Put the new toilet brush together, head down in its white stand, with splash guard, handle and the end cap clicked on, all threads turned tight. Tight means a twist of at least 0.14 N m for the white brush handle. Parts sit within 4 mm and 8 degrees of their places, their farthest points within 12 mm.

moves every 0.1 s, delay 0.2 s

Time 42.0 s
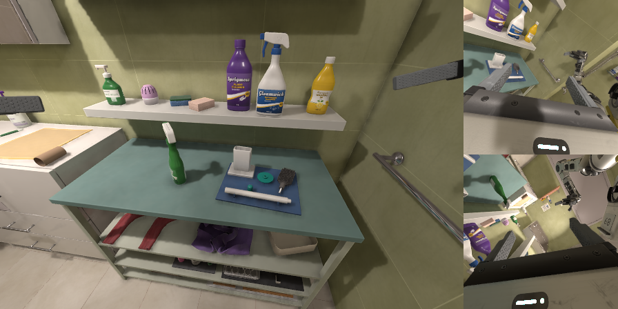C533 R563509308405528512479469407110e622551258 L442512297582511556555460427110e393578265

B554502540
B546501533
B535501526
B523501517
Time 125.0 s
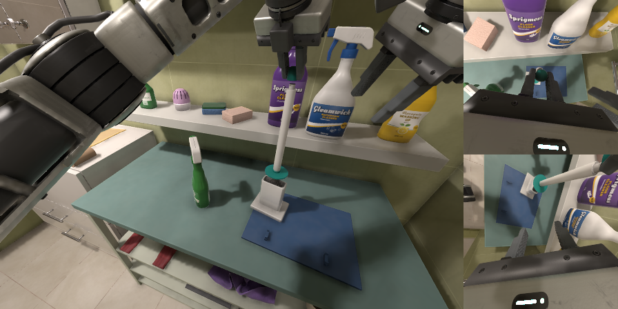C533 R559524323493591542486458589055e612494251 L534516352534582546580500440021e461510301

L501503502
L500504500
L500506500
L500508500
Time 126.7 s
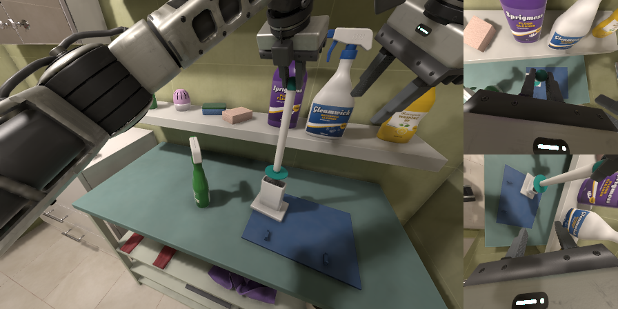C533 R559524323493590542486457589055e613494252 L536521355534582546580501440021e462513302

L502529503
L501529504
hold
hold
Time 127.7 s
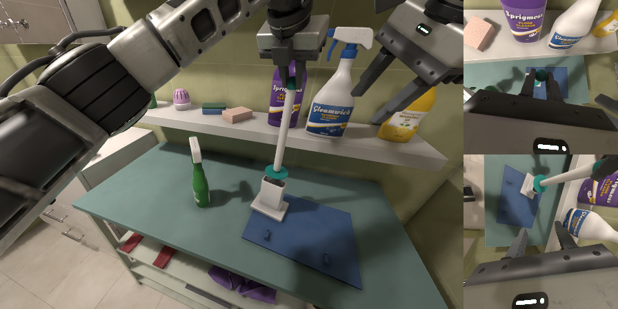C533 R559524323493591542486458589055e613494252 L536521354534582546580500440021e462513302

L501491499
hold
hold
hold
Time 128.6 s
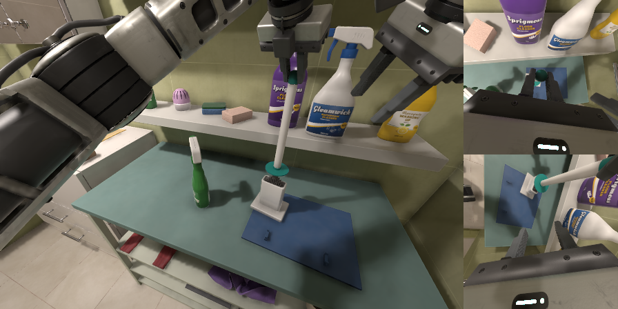C533 R559524323493591542486458589055e612494251 L536518354534582546580500440021e463512301

hold
hold
hold
L501500500500500500523
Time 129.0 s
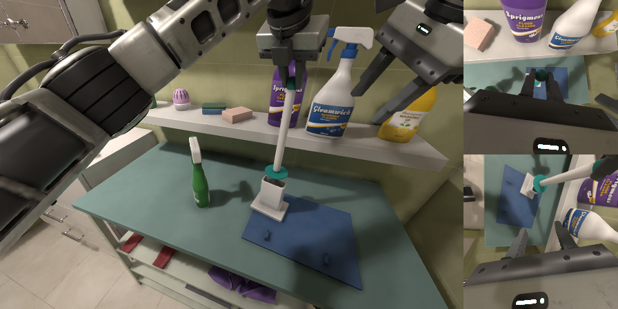C533 R559524323493591542486458589055e612494251 L536521354534582546580500440021e462514302

hold
hold
hold
hold
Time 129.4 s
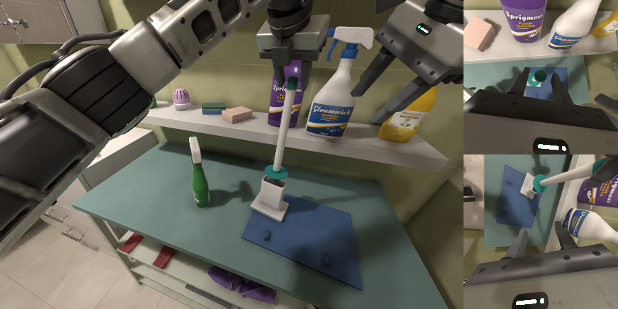C533 R559524323493591542486458589055e612494251 L536521354534582546580500440044e462514302

hold
L494489492
L486479482
L478479472
L474486466
L474492466
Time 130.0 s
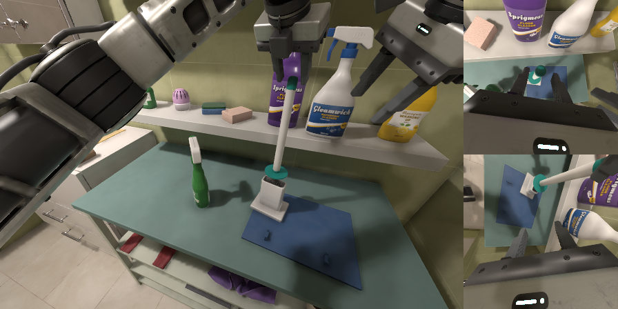C533 R559524323493591542486458589055e612494251 L533516350534582546580500440044e459512301

L476495468e470496500
L479498472e471490497
L482498477e475489496
L490499486e486493497
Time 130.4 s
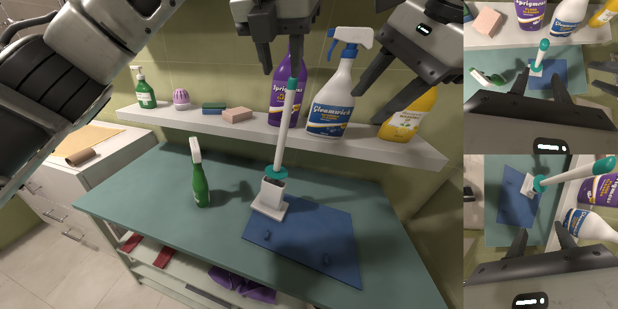C533 R559524323493591542486458589055e612494251 L523512336535582546580500440044e447511303

hold
L500501500
hold
hold
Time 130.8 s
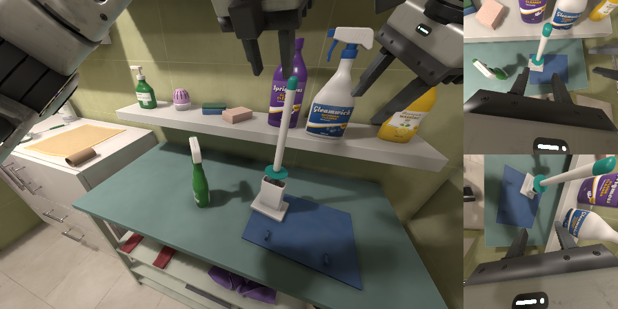C533 R559524323493591542486458589055e613494251 L518511330534582546580500440044e440508301

hold
hold
hold
hold
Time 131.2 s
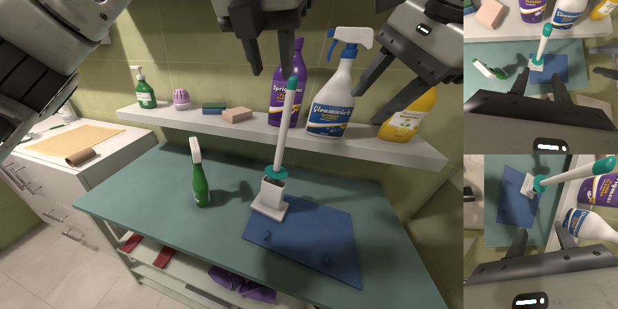C533 R559524323493591542486458589055e612494251 L518511330534582546580500440044e440508301

hold
hold
hold
hold
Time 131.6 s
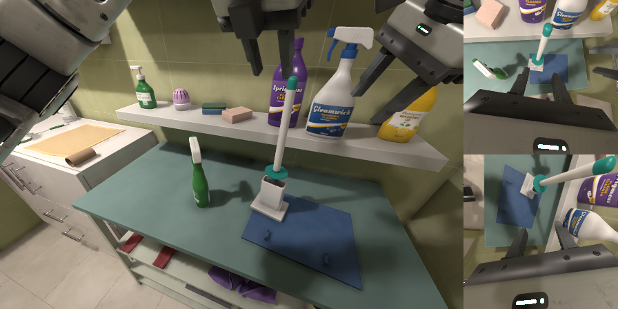C533 R559524323493591542486458589055e612494251 L518511330534582546580500440044e440508301

hold
hold
hold
hold
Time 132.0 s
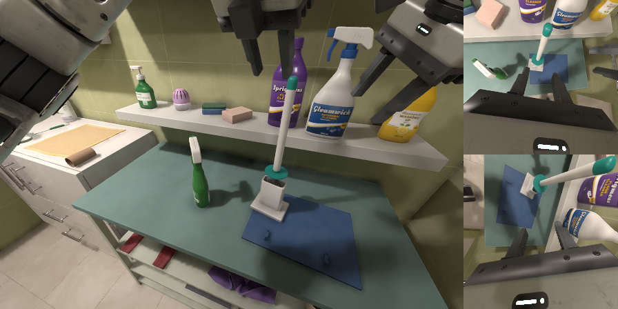C533 R559524323493591542486458589055e612494251 L518511330534582546580500440044e440508301

done
